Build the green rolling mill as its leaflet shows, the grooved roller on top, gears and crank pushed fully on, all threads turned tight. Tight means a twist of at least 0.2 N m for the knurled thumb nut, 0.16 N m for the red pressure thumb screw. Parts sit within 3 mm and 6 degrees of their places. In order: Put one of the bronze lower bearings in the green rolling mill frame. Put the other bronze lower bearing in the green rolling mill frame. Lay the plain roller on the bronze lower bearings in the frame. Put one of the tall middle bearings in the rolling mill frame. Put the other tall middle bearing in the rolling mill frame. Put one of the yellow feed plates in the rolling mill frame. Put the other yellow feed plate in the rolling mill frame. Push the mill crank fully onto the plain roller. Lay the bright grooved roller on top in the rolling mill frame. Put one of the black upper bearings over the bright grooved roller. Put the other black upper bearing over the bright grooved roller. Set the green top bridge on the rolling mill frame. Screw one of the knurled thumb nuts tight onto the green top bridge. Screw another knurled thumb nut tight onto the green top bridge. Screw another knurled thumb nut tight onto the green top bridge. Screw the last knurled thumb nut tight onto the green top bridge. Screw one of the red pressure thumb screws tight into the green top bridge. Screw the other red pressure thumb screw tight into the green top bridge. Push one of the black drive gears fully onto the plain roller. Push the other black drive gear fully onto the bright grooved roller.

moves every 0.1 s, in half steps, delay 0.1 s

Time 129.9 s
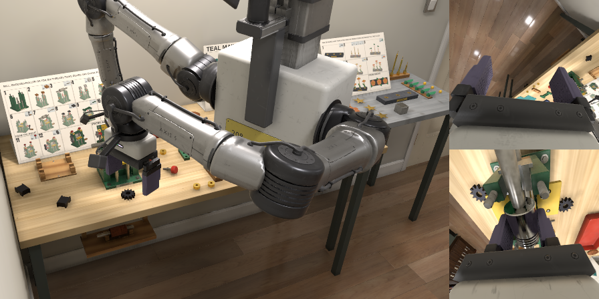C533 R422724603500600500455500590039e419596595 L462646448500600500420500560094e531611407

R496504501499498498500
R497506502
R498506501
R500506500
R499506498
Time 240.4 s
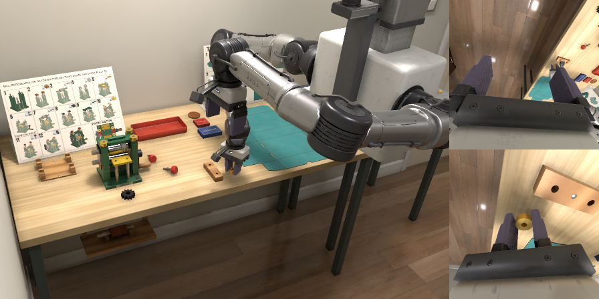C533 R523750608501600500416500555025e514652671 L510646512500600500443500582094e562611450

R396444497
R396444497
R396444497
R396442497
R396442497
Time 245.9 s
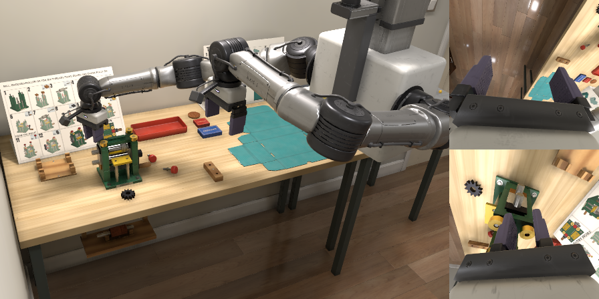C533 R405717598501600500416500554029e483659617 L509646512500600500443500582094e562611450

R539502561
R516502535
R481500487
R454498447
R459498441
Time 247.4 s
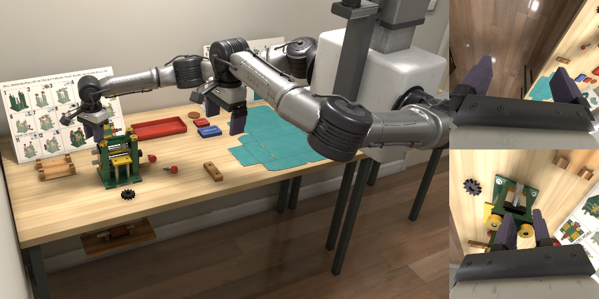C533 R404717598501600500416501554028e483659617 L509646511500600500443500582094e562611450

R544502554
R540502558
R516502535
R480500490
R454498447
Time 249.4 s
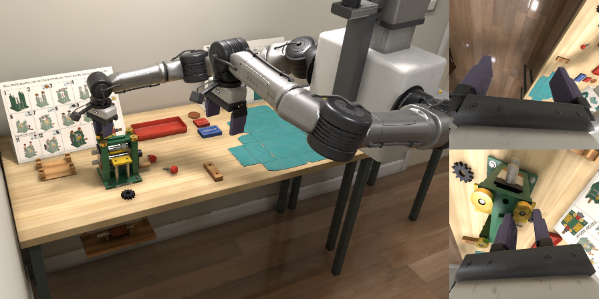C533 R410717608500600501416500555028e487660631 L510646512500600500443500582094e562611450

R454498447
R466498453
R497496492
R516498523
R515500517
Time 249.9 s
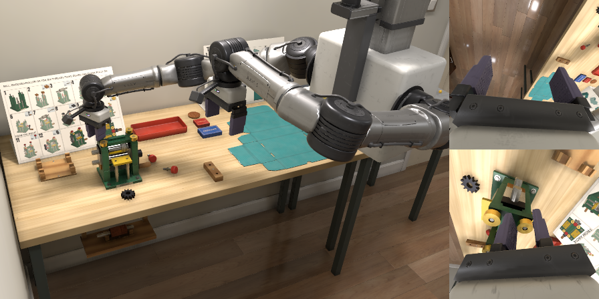C533 R406717602501600500416500555029e484659621 L509646512500600500443500582094e562611450

hold
R499500498
hold
hold
R492500493
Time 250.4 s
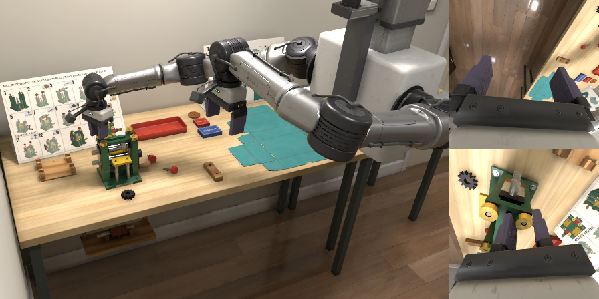C533 R407717603501600500416500555028e485659625 L510646512500600500443500582094e562611450

R480500483
R482500476
R496498478
R518498507
R540502545
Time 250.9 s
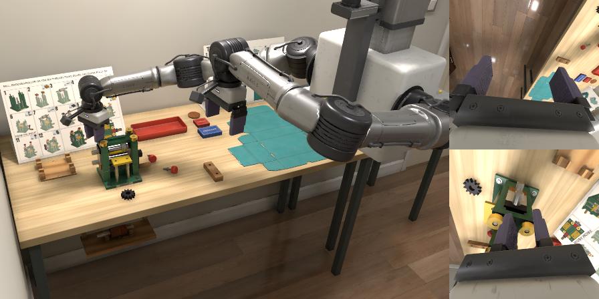C533 R405717599500600500416500554030e483659618 L509646512500600500443500582094e562611450

R538502556e528510576
R517506540
R485502496
R457498452
R460496442
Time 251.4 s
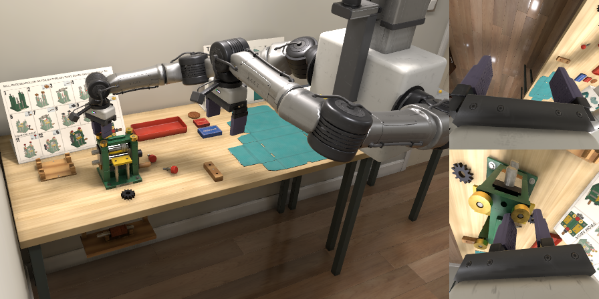C533 R408718606502600500416501554031e486660628 L510647512500600500443500582094e562611450

R482494459
R518498507
R542504551
R538504559
R515504538
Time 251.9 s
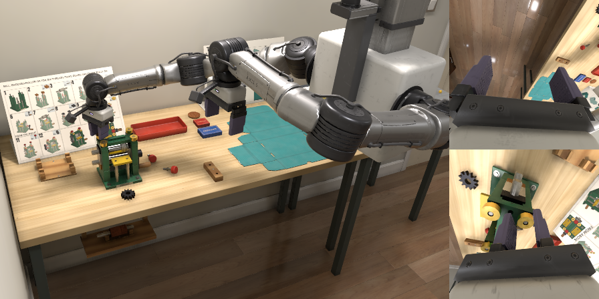C533 R409717605500600501416500554029e486660626 L509646512500600500443500582094e562611450

R481500491
R456498450500500500506
R467496455
R496494491
R516498518
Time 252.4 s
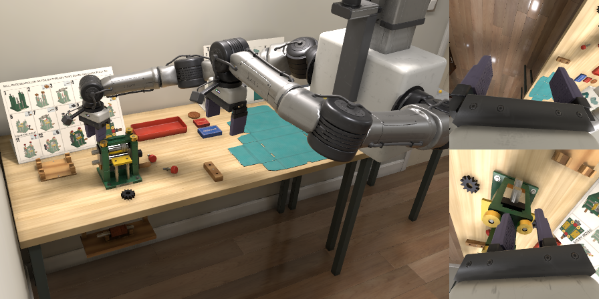C533 R405717600501600500416501554034e483660619 L509646511500600500443500582094e562611450

hold
R502500499
hold
hold
hold
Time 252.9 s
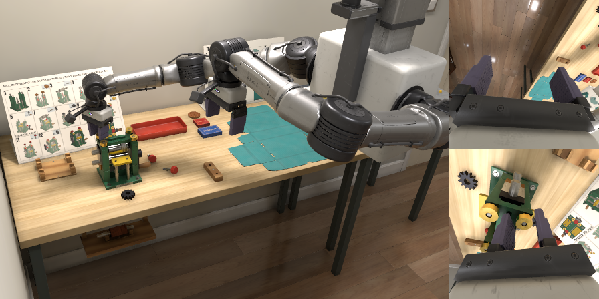C533 R407717603501600501416500554034e485660624 L510646512500600500443500582094e562611450

hold
R511486505497510502500
R524470510495520504513
R545464521493538508500
R563464526488554511500
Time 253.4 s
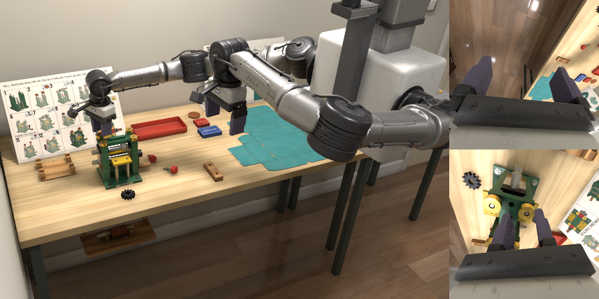C533 R410713604498600498422500563034e487660631 L510646512500600500443500582094e562611450

R582470534486564515500
R594480541487574519500
R602492542491578521500
R599502541494576522500
R591514537495574521500
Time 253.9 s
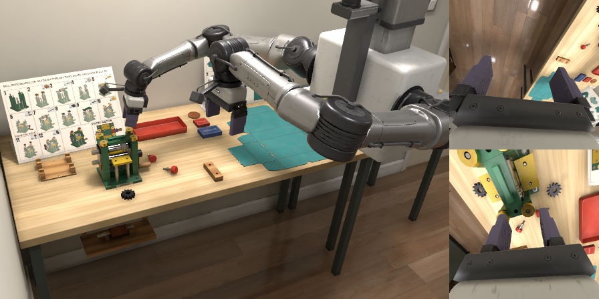C533 R434708615478597496477499597047e505648664 L510646512500600500443500582094e562611450

R575534535498576521500
R560552531501578522500
R541576522506580522500
R525596517511582522500
R513610511514582522500
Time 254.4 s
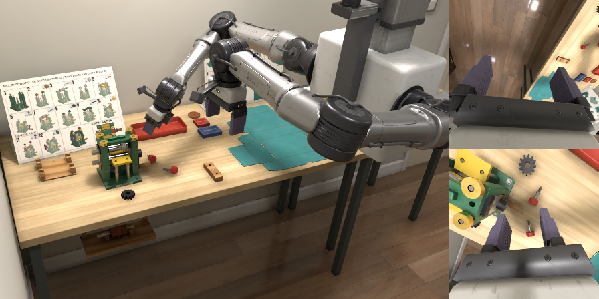C533 R450722623463591520547499588047e512639671 L510646512500600500443500582094e562611450

R506610508516578518500
R504588505514562512500
R504560502510542507500
R502532503508522504500
R501512502503508500500
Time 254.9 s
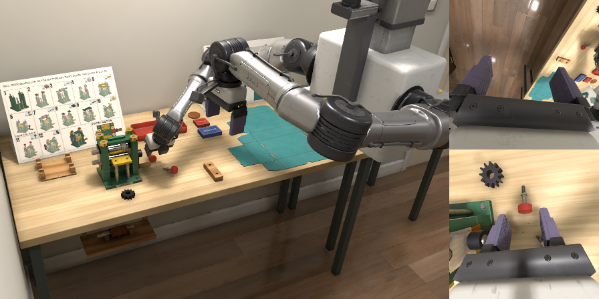C533 R452744625472583549587500549047e507665660 L510646512500600500443500582094e562611450

hold
hold
R494514509500500500500
R490530517
R489540523
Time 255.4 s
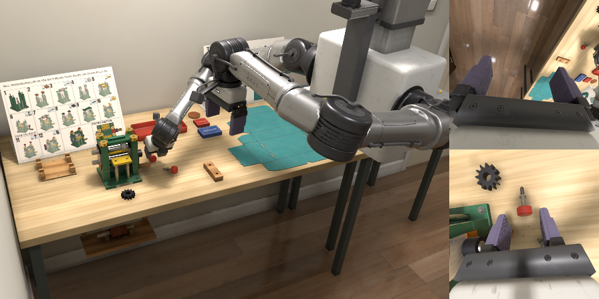C533 R451747626473582550588500548047e507667658 L510646512500600500443500582094e562611450

R486540522500502500500
R489532518
R492520513
R498510507
hold
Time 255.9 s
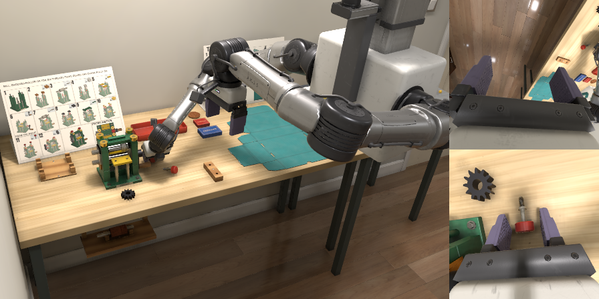C533 R448755631474582550588500547047e508672656 L510646512500600500443500582094e562611450

hold
R500500500500500500471
hold
hold
hold
hold
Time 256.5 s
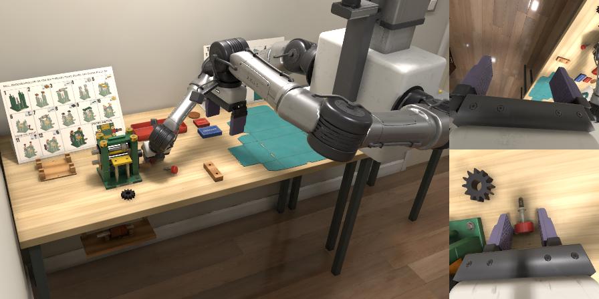C533 R448756631474582550588500547038e508672656 L510646512500600500443500582094e562611450

hold
hold
hold
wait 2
R499478498493500498500
R499450496485500493500
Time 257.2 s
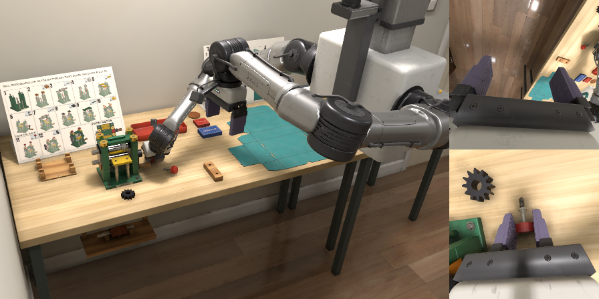C533 R448755631474583550588500547028e508672656 L510646512500600500443500582094e562611450

R495420494468500484500
R493402483448500473500
R484388472439502468500
R479384464435502466500
R472382458434502467500
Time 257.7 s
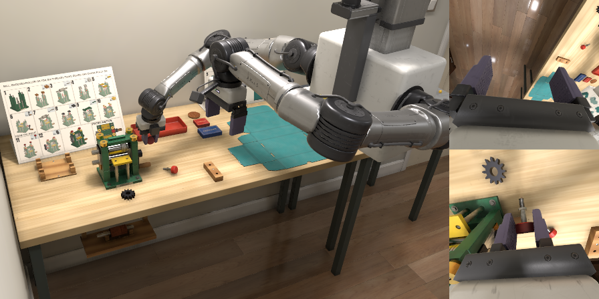C533 R446731626493599513589500546028e508654665 L510646512500600500443500582094e562611450

R469382458432502468500
R467390455432500468500
R466408453435500468500
R465452456446500473500e465540452
R467496462459500481500e464548444
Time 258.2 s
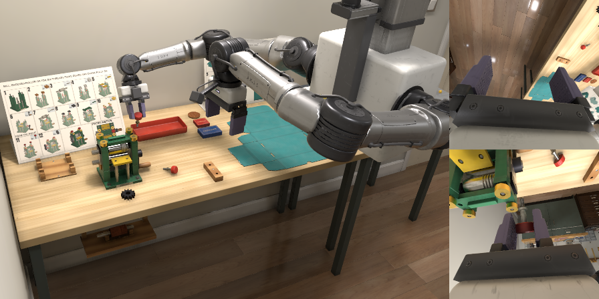C533 R438703614522587455589501545028e505651663 L510646512500600500443500582094e562611450

R478526474476500488500
R489536485488500494500
R495524494
hold
R498500501500500500500
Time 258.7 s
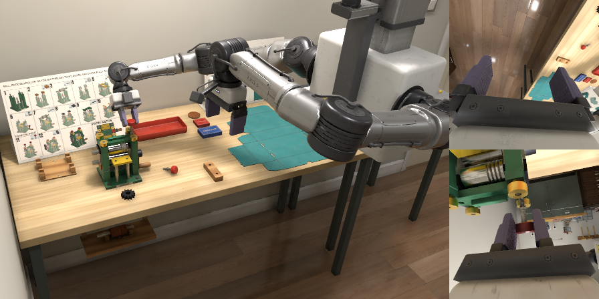C533 R434708609529576442589501545028e499660653 L510646512500600500443500582094e562611450

hold
R500500500
hold
R500504500
R498510501502502499500
R498512501
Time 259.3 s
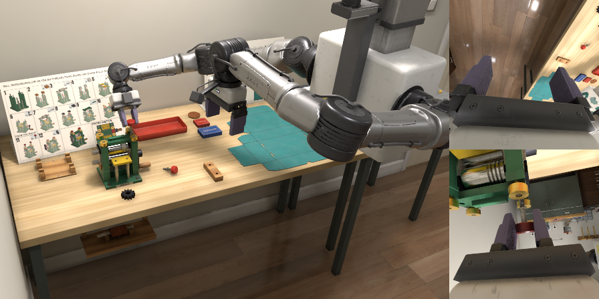C533 R433709610529576442589501545028e499661652 L510646512500600500443500582094e562611450

R498510501
R500510503503500500500
R500512500
R500512500500500500500
R500512500
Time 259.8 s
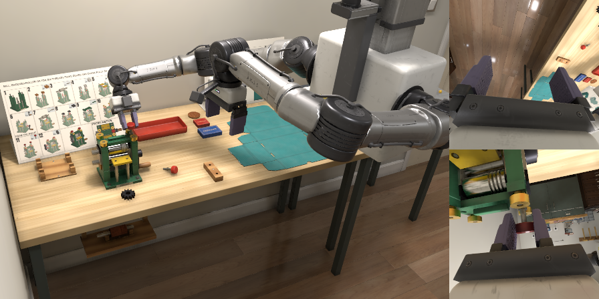C533 R433712610529577443590500544028e499662651 L510646512500600500443500582094e562611450

R500508500
R500504500
hold
hold
R500502500500500500510
R500502500500500500505
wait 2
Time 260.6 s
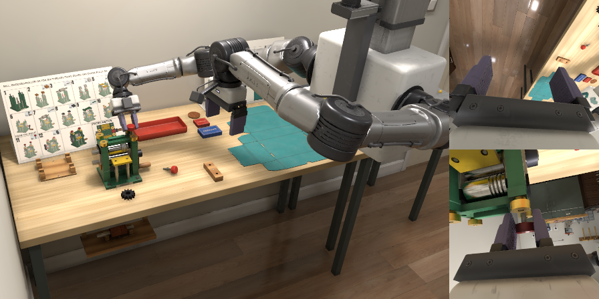C533 R433713610529576442590500544031e499663651 L510646512500600500443500582094e562611450

hold
hold
R500500500505500504500
R500502500516500508500
R500502500531500515500
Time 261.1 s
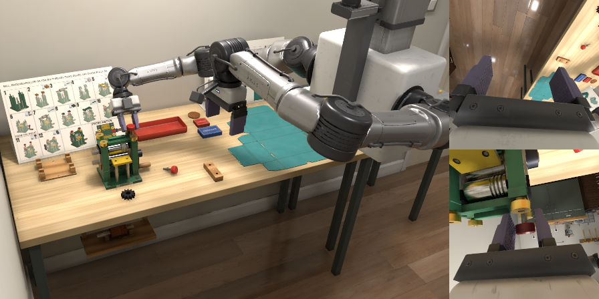C533 R433714610527579445590500544033e499662651 L510646512500600500443500582094e562611450

R500504500543500521500
R500502500550500525500
R500502500553500526500
R500500500550500525500
R500500500539500519500
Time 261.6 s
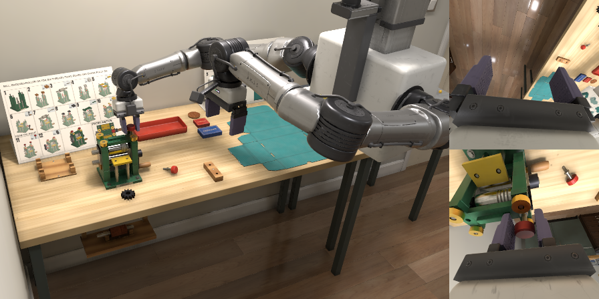C533 R433714610508598484590500544033e500656656 L510646512500600500443500582094e562611450

R500498500525498514493
R500500500512498506500
hold
hold
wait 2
R498500507
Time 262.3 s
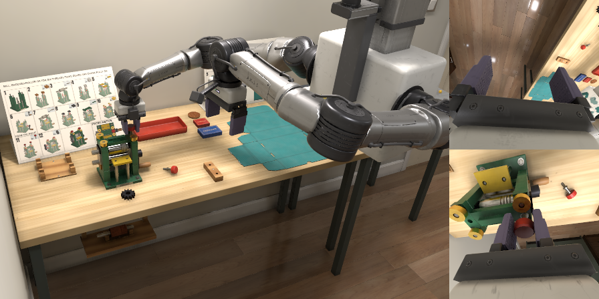C533 R433714610500600499589501545029e500655656 L510646512500600500443500582094e562611450

R496500522
R489500533
R482500530503502500510
R488500507
R508498464
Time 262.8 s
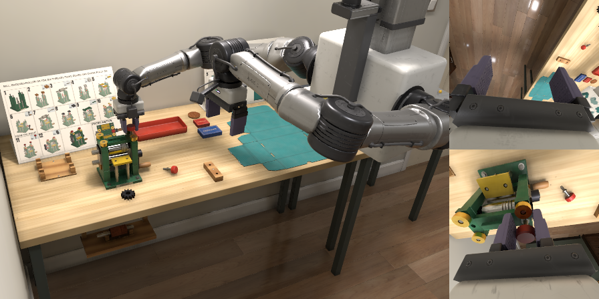C533 R432715613501600499589500545029e500655656 L510646511500600500443500582094e563611450

R524498441
R528502457500500500497
R511500509500500500500
R484498556
R468500565
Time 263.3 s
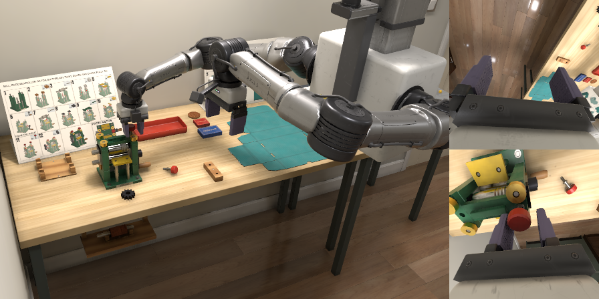C533 R435714608500600500589501545038e500656656 L510646512500600500443500582094e562611450

R472500540
R492500499
R516500447
R531500430
R527500456
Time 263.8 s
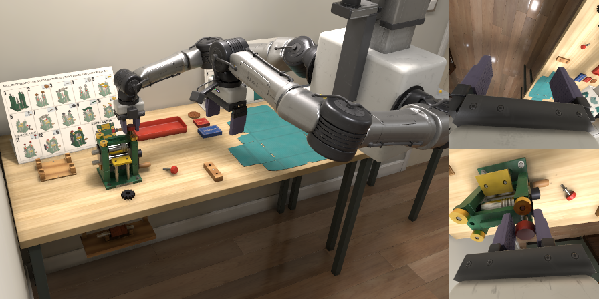C533 R434714608500600500589500545031e500656655 L510646512500600500443500582094e562611450

R510500503
R483500552
R469500570
R475500543
R492500496
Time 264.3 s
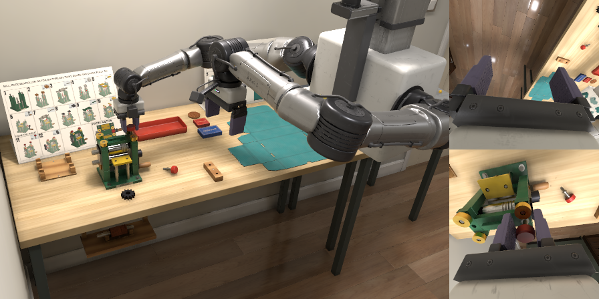C533 R431714614500600499589501545031e500655656 L509646512500600500443500582094e562611450

R517500448
R529500432
R527500456
R510500503
R484500553
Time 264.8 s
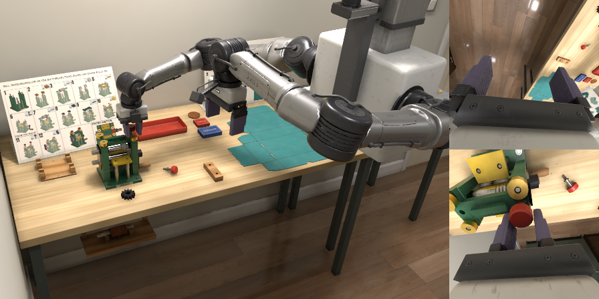C533 R436714605500600499589501545031e500657655 L510646511500600500443500582094e562611450

R469500570
R473500544
R490500497
R517502448
R531502430
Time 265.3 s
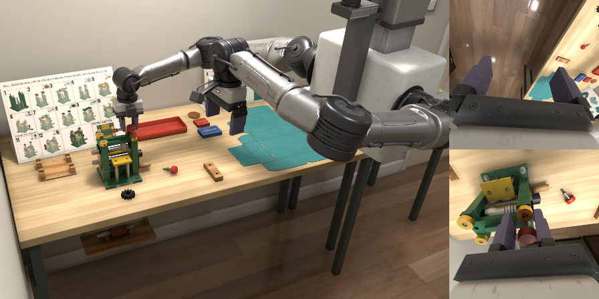C533 R431714613500600500590500545032e500656656 L510646512500600500443500582094e562611450

R527500456
R510500503
R484500553
R469500570
R473500544
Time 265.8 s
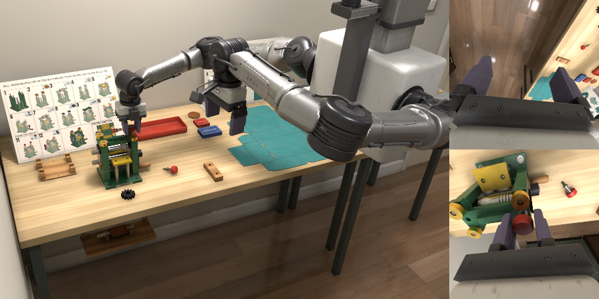C533 R433714611499600499589501545032e500656656 L509646511500600500443500582094e562611450

R490500497
R517500448
R531500430
R527500456
R510500503
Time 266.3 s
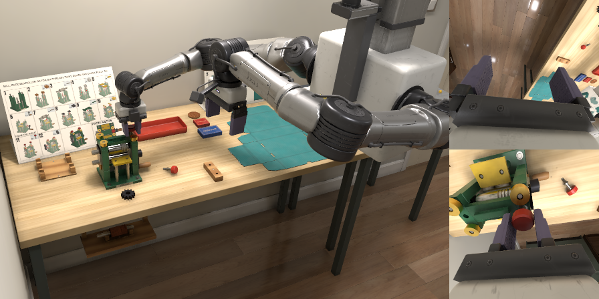C533 R435714605500600500589500545031e500657655 L510646512500600500443500582094e562611450

R484500553
R469500570
R473500544
R490500497
R517500448
